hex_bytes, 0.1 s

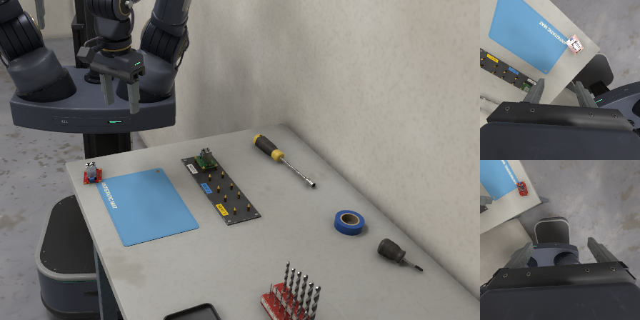R -468 410 1154, 0 100 0, -99 0 -12, 110. L -221 542 1060, 5 100 3, -85 3 53, 61. Base. Camera 720, 4 53 84, 100 -7 0

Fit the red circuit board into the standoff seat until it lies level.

80080080080080080000087884987080F7F08EE85E800800800
